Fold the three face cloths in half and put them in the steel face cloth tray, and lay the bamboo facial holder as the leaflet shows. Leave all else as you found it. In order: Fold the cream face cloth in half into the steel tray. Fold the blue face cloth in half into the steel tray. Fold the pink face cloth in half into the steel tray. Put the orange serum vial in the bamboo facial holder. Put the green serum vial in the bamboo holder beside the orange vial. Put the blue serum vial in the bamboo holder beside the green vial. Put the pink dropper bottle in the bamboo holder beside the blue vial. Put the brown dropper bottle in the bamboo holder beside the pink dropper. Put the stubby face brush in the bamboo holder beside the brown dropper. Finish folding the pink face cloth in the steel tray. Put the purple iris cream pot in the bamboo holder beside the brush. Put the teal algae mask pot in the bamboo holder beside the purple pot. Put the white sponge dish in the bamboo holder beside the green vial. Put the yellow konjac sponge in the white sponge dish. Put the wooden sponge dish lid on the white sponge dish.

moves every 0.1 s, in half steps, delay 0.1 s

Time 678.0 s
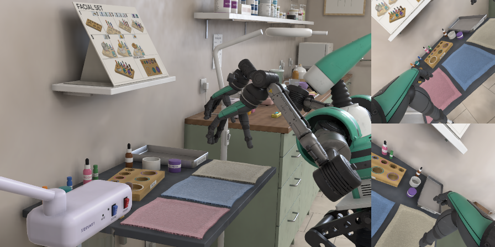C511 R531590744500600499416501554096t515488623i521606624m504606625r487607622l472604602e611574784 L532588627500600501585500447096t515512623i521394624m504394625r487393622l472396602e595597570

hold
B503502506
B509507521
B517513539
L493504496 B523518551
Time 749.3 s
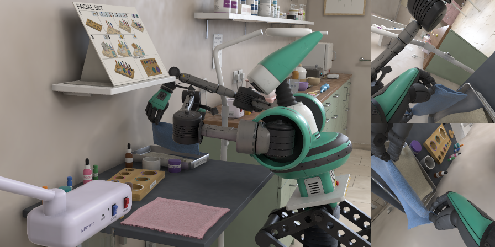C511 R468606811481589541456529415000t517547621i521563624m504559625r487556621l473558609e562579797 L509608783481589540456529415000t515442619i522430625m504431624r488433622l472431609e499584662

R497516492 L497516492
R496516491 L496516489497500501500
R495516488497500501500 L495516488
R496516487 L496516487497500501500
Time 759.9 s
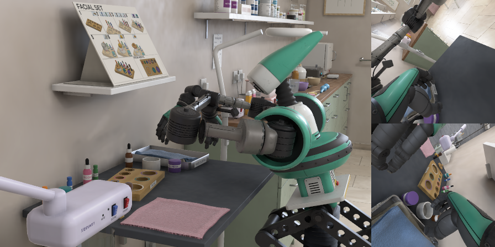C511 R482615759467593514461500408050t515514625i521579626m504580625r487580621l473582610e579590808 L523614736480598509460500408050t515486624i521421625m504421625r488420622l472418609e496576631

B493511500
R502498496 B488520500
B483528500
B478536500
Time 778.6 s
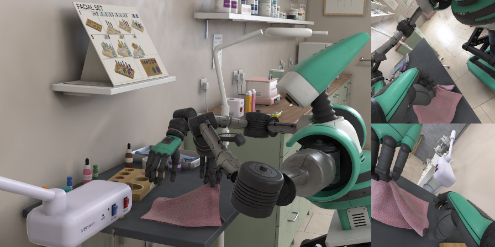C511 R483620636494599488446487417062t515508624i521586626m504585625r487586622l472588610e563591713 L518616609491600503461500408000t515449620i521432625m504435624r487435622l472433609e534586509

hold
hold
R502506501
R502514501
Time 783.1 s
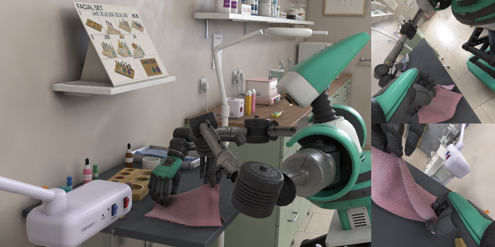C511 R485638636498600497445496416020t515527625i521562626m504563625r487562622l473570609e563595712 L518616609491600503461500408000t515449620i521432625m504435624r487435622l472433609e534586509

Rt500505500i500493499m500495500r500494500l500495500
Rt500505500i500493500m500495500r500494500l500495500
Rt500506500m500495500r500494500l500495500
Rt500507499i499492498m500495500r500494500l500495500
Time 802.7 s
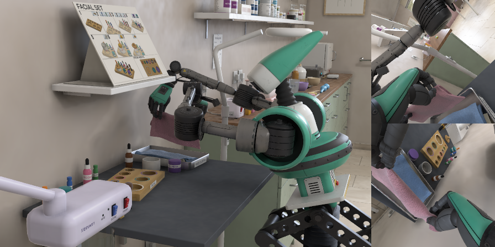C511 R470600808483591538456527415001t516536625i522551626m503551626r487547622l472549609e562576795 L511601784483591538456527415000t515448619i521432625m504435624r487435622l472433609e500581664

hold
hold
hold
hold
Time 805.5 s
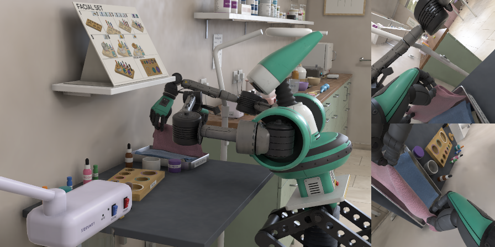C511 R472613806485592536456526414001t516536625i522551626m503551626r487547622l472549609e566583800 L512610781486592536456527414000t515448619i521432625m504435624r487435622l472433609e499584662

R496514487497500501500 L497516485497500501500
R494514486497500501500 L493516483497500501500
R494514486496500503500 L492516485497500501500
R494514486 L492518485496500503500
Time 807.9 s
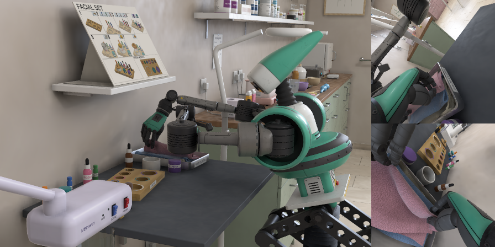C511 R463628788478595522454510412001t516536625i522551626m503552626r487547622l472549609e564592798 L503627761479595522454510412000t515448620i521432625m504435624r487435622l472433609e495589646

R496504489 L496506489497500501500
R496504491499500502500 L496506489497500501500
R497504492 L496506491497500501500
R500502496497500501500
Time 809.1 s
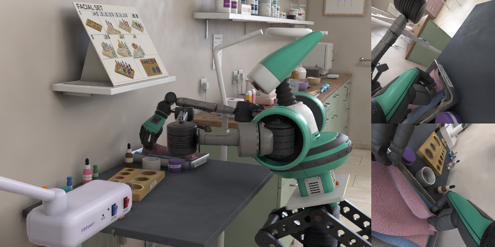C511 R462630785478595523454511412001t516536625i522551626m503552626r487547622l472549609e563593797 L501629757477595520454508411000t516449620i521432625m504435624r487436621l472434609e495589644

R496502491513500493500 L498500495499500502500
R498502490512500495500 L498500495
R499500493512500495500 L497500496
R499500493509500496500 L497500496
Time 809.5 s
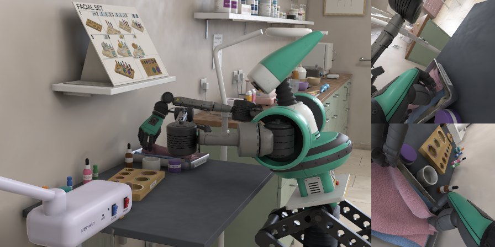C511 R461630783483593531455521413001t516536625i522551626m503552626r487547622l472549609e560591795 L500630756477595519454507411000t516449620i521432625m504435624r487436621l472434609e495589643

L499500497
hold
R500498500
hold
Rt504536483 Lt503483491
Rt502526489i498488494m502496496r500505500l499505500 Lt502493496i500511497m500503499r500499500l500499500
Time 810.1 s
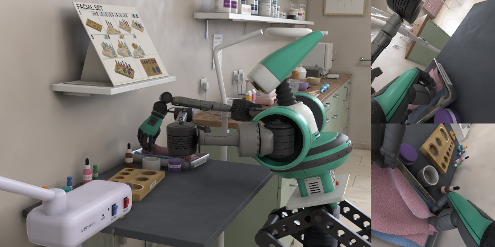C511 R461630782484593534455524414001t516536625i522551626m503551626r487547622l472549609e558590793 L500630756477595519454507411000t516449620i521432625m504435624r487436621l472434609e495589643

Rt500506497i499504499m501508499r500512500l499512501 Lt500512503i500504500m500499501r500496500l500496500
Rt499492500i500514500m501511500r499519500l499518500 Lt499525504i500499500m500496501r500495500l500495500
Rt500489500i500512499m500512499r500516501l500514500 Lt499527505i500497501m500495501r500496500l500496500
Rt500488500i500512499m500511500r501508500l501506499 Lm500497501
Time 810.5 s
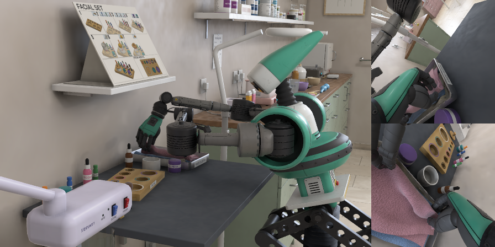C511 R461630782484593534455524414012t515533624i521561626m504561626r487562622l471563610e558590793 L500630756477595519454507411017t515465623i521433625m504433625r487432622l472430609e495589643

Rt500495500i500505500m500506500r501503499l501504499 Lt500507500l500499500
Rm500501500l501503500 Lt500501500
Ri500499500
Rt500501500
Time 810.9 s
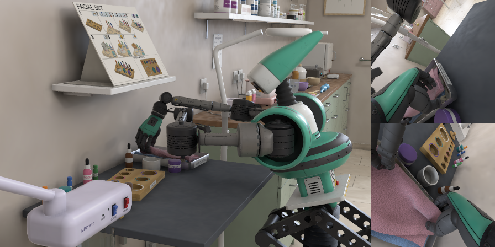C511 R461630782484593534455524414027t515526625i521568625m504568625r488568621l472570609e558590793 L500630756477595519454507411031t515476625i521430626m504431626r487430622l472428609e495589643

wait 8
R499498497497500501500 L501498498
R496498494495500502500 L501496498
R496498491491500504500 L499496497
R496496489490500506500 L499496497
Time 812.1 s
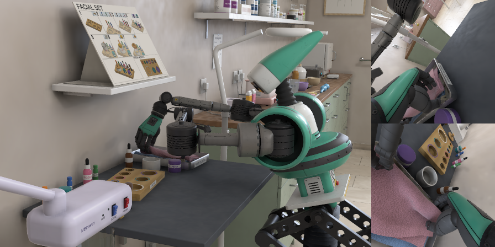C511 R460630781484594531455521413026t515526624i521567625m504567625r488568621l473570609e558590793 L500629756477595519454507411031t515476625i521430626m504431626r487430622l472428609e495589643

R498496490490500506500 L499496497
R496496489488500505500 L499494497
R496496487488500505500 L499494497
R496494487487500507500 L500492496
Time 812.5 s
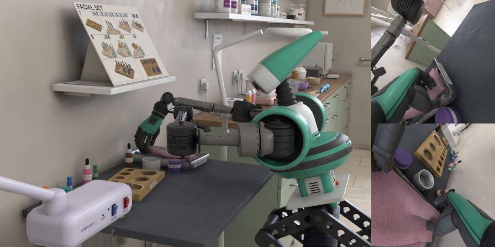C511 R459630779480595524454512412026t515526624i521567625m504567625r488568621l473570609e559592794 L500629755477595519454507411031t515476625i521430626m504431626r487430622l472428609e495589642

R498490486488500505500 L503488495
R501484485491500504500 L505484494
R505474482 L509478491
R509470482 L511474488
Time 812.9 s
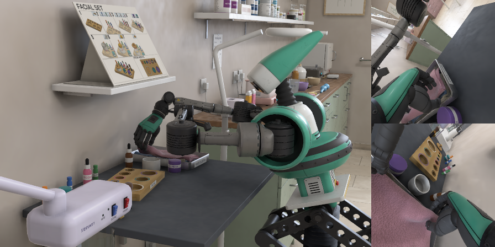C511 R459628776476596517454504411026t515526624i521567625m504567625r488568621l473570609e560593795 L500626755477595519454507411031t515476625i521430626m504431626r487430622l472428609e495588641

R514470485 L515472488
R522474489 L520476488e499482488
R525478490 L523480485
R527482491 L525482486
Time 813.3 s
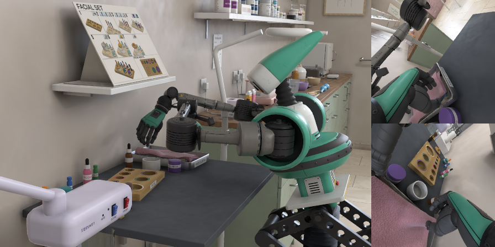C511 R462621773476596517454504411026t515526624i521567625m504567625r488568621l473570609e562592797 L504621751477595519454507411031t515476625i521430626m504431626r487430622l472428609e494585639

R528482489 L525480486
R527482491 L524482488
R524484492e518488514 L522484489
R522486493 L521486490
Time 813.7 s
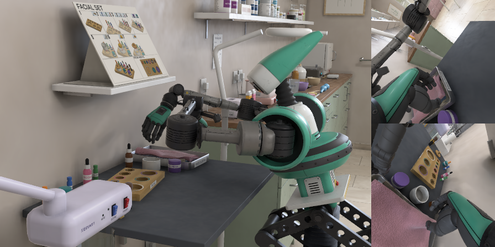C511 R468618771476596517454504411026t515526624i521567625m504567625r488568621l473570609e567591800 L509617749477595519454507411031t515476625i521430626m504431626r487430622l472428609e494583637

R521488495 L518488491
R516490495 L515490492
R510494498 L510494494
hold
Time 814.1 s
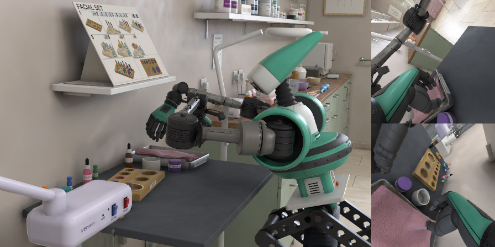C511 R471616770476596517454504411026t515526624i521567625m504567625r488568621l473570609e570589802 L512615747477595519454507411031t515476625i521430626m504431626r487430622l472428609e495581636

hold
hold
R496502507t500505500i500496500m500495500r500496500l500495500
R493504514502500501500
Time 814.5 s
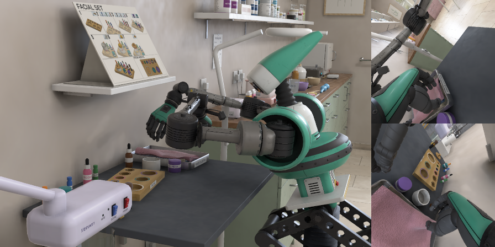C511 R471616770476596517454504411026t515527624i521567625m504567625r488568621l473570609e570589803 L513615747477595519454507411031t515476625i521430626m504431626r487430622l472428609e495581636

R490508520t500505500i500496500m500495500r500496500l500494500
R486512522502500501500t500505500i500496500m500495500r500496500l500494500
R486512529503500499500t500505500i500496500m500495500r500496500l500494500
R485512530504500500500t500505500i500496500m500495500r500496500
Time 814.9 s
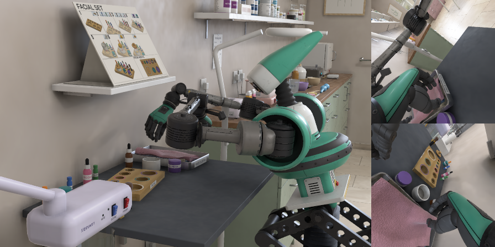C511 R469617774476595518454505411014t515532625i521562625m504561625r488563621l472563610e569590802 L513615747477595519454507411031t515476625i521430626m504431626r487430622l472428609e495581636

R485514530i500495500r500496500
R485516530504500502500t500502499i500499500m500499500r500496500
R483514534t501508497i500496499m500498499
R483514534504500500500t500502500i500499500m500499500
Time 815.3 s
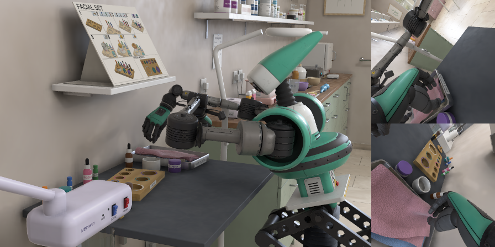C511 R465621781475595520454507411004t515538624i521558625m504556625r488557621l472559610e567590801 L513615747477595519454507411031t515476625i521430626m504431626r487430622l472428609e495581636

R482516531t500505499i500497499m500499499
R483518529t500507497i500496498m500498499
R487522525502500501500t500497501i500500501m500501501
R490526520i500501501m500501501
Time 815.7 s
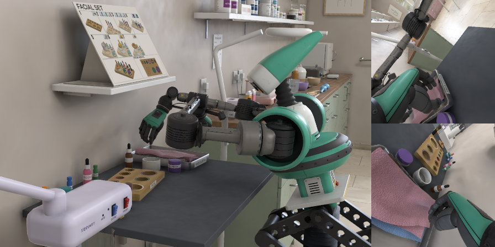C511 R462625788476595521454508412000t515544622i521555624m504554624r488556621l472559610e564591798 L513615747477595519454507411031t515476625i521430626m504431626r487430622l472428609e495581636

R493526514t500495502
R495526511
R494524508
R495520509
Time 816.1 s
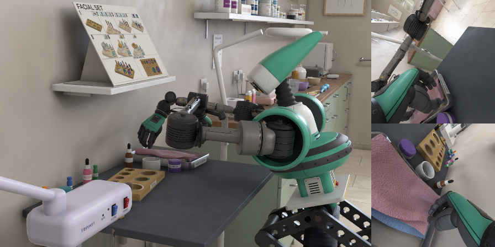C511 R460631791475594522454508412002t515538624i521556625m504556625r488556621l472559610e563593797 L513615747477595519454507411031t515476625i521430626m504431626r487430622l472428609e495581636

R498510504
hold
hold
hold
hold
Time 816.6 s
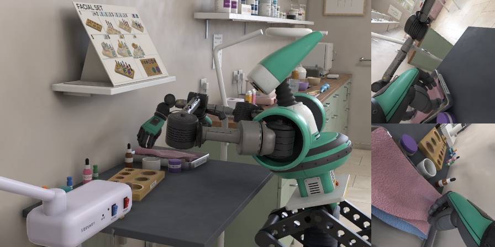C511 R459633792475594522454508412002t515538624i521555625m504556625r488556621l472559610e562594796 L513615747477595519454507411031t515476625i521430626m504431626r487430622l472428609e495581636

hold
hold
R500500500
Ri500501501
hold
R500500500
Ri501501500
hold
hold
Ri500501500
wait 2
R502500501
R503500504
R506500505
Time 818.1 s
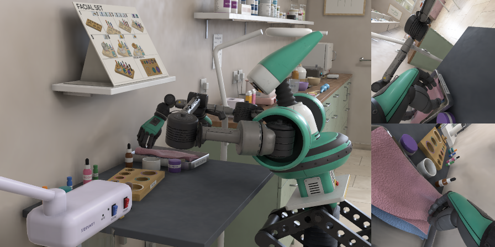C511 R459633792475594522454508412002t515538624i521556625m504556625r488556621l472559610e562594796 L513615747477595519454507411031t515476625i521430626m504431626r487430622l472428609e495581636

R508500506
R510500507i499500500
R507500508
R507500508
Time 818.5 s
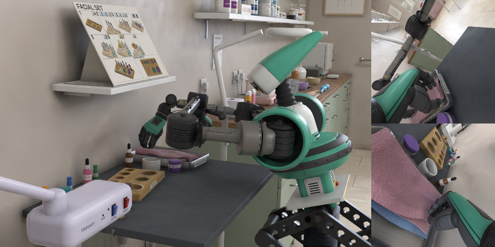C511 R461633793475594522454508412003t515538624i521557626m504556625r488556621l472559610e563594798 L513615747477595519454507411031t515476625i521430626m504431626r487430622l472428609e495581636

R509500509i500499500
R511500510
R509500509
R508500506
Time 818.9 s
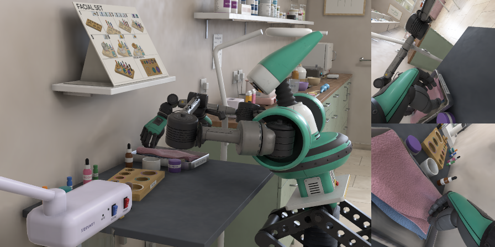C511 R463633795475594522454508412002t515538624i521556626m504556625r488556621l472559610e565594799 L513615747477595519454507411031t515476625i521430626m504431626r487430622l472428609e495581636

R508500506
R508500506
R508500506
R504500504i501499499
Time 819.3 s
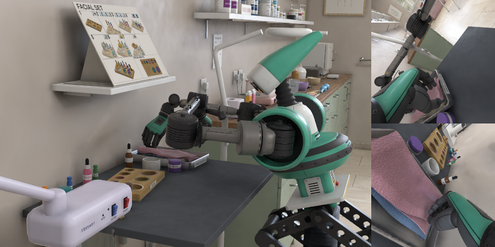C511 R464633796475594522454508412002t515538624i521556626m504556625r488556621l472559610e566595800 L513615747477595519454507411031t515476625i521430626m504431626r487430622l472428609e495581636

hold
hold
hold
R500488500
R501478498i500500501
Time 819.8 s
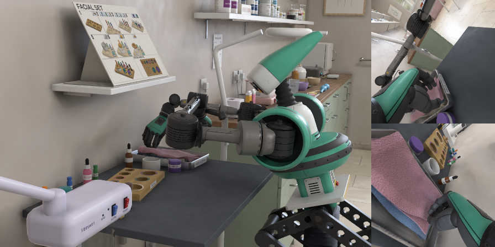C511 R465633797475594522454508412002t515538624i522555625m504556625r488556621l472559610e567595800 L513615747477595519454507411031t515476625i521430626m504431626r487430622l472428609e495581636

R501472494
R500472487
R499474475
R500478464
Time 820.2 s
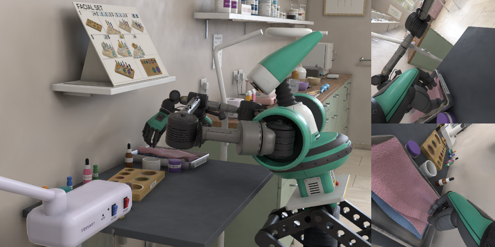C511 R465628796475594522454508412002t515538624i522555626m504556625r488556621l472559610e567593800 L513615747477595519454507411031t515476625i521430626m504431626r487430622l472428609e495581636

R500480460
R500480460
R502482461
R500484464
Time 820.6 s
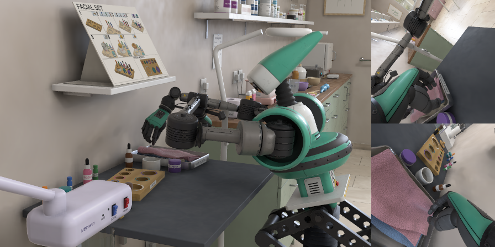C511 R465624788475594522454509412002t515538624i522555626m504556625r488556621l472559610e566591800 L513615747477595519454507411031t515476625i521430626m504431626r487430622l472428609e495581636

R499486470
R501488476
R503494486
hold
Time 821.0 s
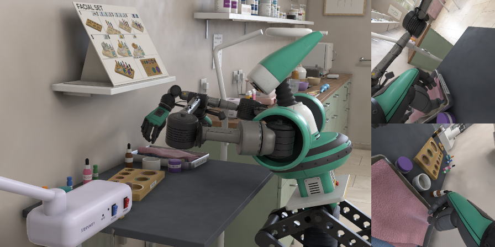C511 R465621781475594522454509412002t515538624i522555626m504556625r488556621l472559610e566590800 L513615747477595519454507411031t515476625i521430626m504431626r487430622l472428609e495581636

R500500500
hold
Rt500497500i499503500m500502500r500503500l500502500
R499498502t500492500i499508500m500508500r500508500l500507500
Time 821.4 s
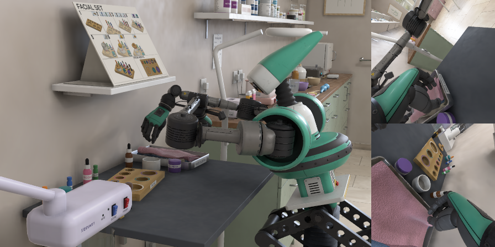C511 R465621781475594522454509412002t515538624i522555626m504556625r488556621l472559610e566590800 L513615747477595519454507411031t515476625i521430626m504431626r487430622l472428609e495581636

R496498503t500487500i500513500m500512500r500512500l499512500
R495500502t500483500i500516500m500512500r500515500l500511500
R495500502499500502500t500485500i500514500m500514500l500514500
R494500504r500509500
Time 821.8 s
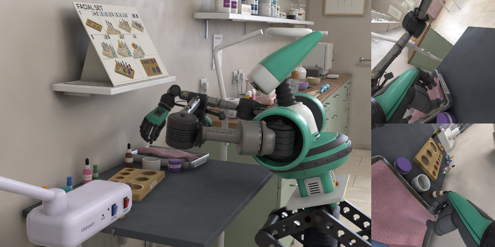C511 R464621781475594522454509412022t515528624i521566626m504565625r488566621l472568610e565590799 L513615747477595519454507411031t515476625i521430626m504431626r487430622l472428609e495581636

R493502505499502502500
R493502505
R494502504
R494500504497500501500
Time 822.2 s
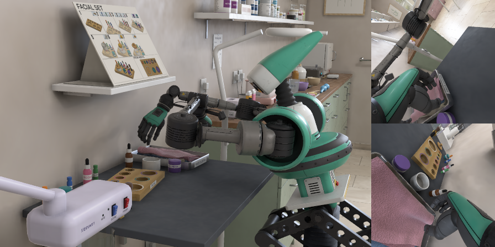C511 R462621782474594522453507412045t515516624i521577626m504577625r488577621l472579610e565591799 L513615747477595519454507411031t515476625i521430626m504431626r487430622l472428609e495581636

R493500505497502501500
R493500505
R493500505
R494500504
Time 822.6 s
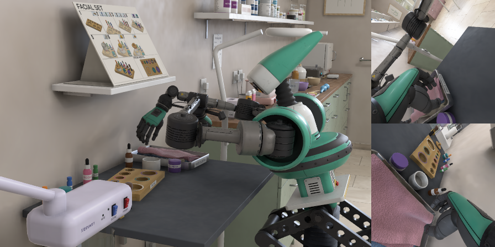C511 R461622783474594521452506412046t515516624i521577626m504577625r488577621l472580610e563591798 L513615747477595519454507411031t515476625i521430626m504431626r487430622l472428609e495581636

R494500504499502502500
R495500502
R496500503
hold
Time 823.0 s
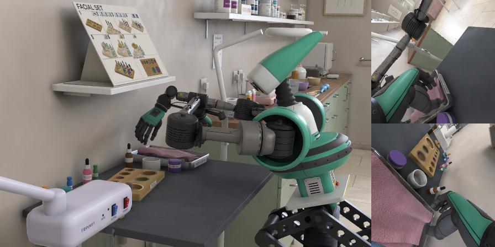C511 R459622784474594520452506413046t515516624i521577626m504577625r488577621l472580610e562591797 L513615747477595519454507411031t515476625i521430626m504431626r487430622l472428609e495581636

hold
hold
R499506502
R497512501
R496518503
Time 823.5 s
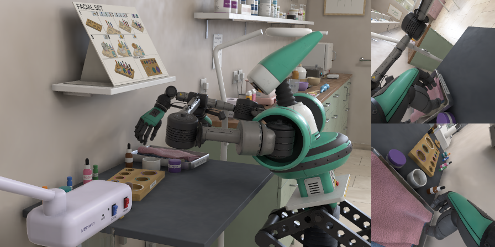C511 R459622784474594520452505413046t515516624i521577626m504577625r488577621l472580610e562591797 L513615747477595519454507411031t515476625i521430626m504431626r487430622l472428609e495581636

R496518503
R494520504
R494522504
R495522502
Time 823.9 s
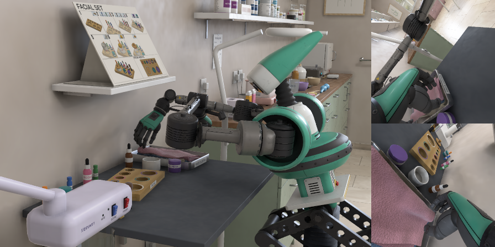C511 R458626785474594520451505413046t515516624i521577626m504577625r488577621l472580610e562592796 L513615747477595519454507411031t515476625i521430626m504431626r487430622l472428609e495581636

R495520502
R495516502
R496514503
hold
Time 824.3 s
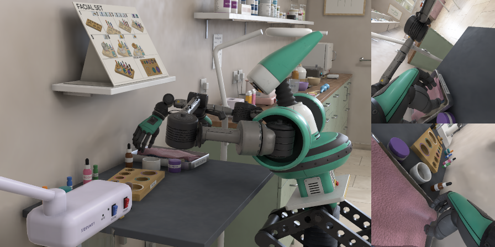C511 R457631785474594520452505413046t515516624i521577626m504577625r488577621l472580610e561594795 L513615747477595519454507411031t515476625i521430626m504431626r487430622l472428609e495581636

hold
hold
hold
R500500500t500505500i500496500m500497500r500498500l501499500
R502502501t500507500i500494500m500495500r500495500l501497500
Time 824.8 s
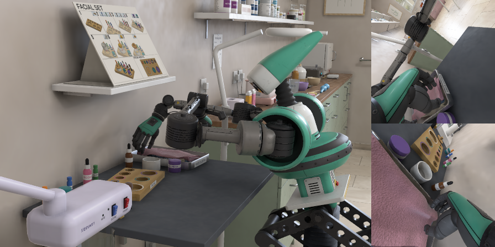C511 R456632786474594520451505413046t515516624i521577626m504577625r488577621l472580610e560595795 L513615747477595519454507411031t515476625i521430626m504431626r487430622l472428609e495581636

R502502501i500494500
Rt500505500i500494500m500495500r500495500l500497500
R501500503t500504500i500494500m500495500r500495500l500497500
Rt500504500i500494500m500495500l500497500
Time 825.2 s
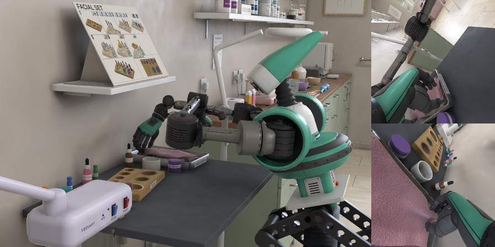C511 R456632786474594520451505413032t515523624i521570626m504572625r488572621l473576610e561595795 L513615747477595519454507411031t515476625i521430626m504431626r487430622l472428609e495581636

Rt500504500i500494500m500495500r500495500l500497500
Rt500504500i500493500m500495500r500496500l500497500
Rt500505500i500493500m500495500r500496500l500496500
Rt500505500i500493499m500495500r500496500l500496500
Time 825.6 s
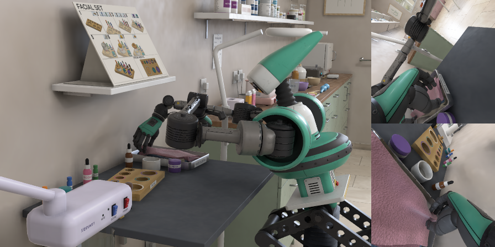C511 R457633786474594520451505413020t515528625i521562626m504564625r488566621l473572610e561595795 L513615747477595519454507411031t515476625i521430626m504431626r487430622l472428609e495581636

Rt500505500i500492499m500495500r500496500l500495500
Rt500505499i500493499m500495500r500496500l500495500
Rt500506500i500494500m500495500r500495500l500494500
Ri500493499m500495500r500495500l500494499
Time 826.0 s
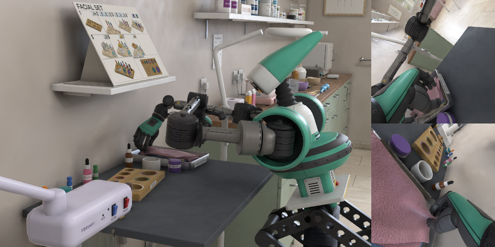C511 R457633786474594520451505413009t515532625i521555626m504558625r488561621l472566610e561595795 L513615747477595519454507411031t515476625i521430626m504431626r487430622l472428609e495581636

Rt500506499i500492498m500495500r500495500l500494499
Rt500507499i500492498m500494500r500495500l500494500
Rt500504499i500496499m500494500r500495500
Rm500493499r500495500l500495500
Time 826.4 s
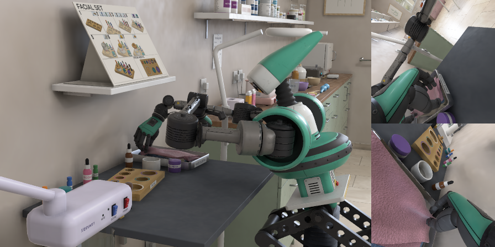C511 R457633786474594520451505413006t515532626i522553626m504553627r488554622l472558609e561595795 L513615747477595519454507411031t515476625i521430626m504431626r487430622l472428609e495581636

Rt500513496i499492497m501496497r500494500l500492500
Rt502526491i498486494m501494496r500495500
Rt503537484i497480491m501491494l501495500
Rt504538482i497479490m501489494
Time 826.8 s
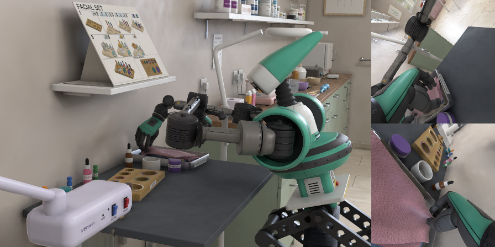C511 R457633786474594520451505413004t515533625i522552626m504552626r488548622l472551610e561595795 L513615747477595519454507411031t515476625i521430626m504431626r487430622l472428609e495581636

Rt504537483
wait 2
R501498498501500498500
R502496501504500497500
R504496502506502496500
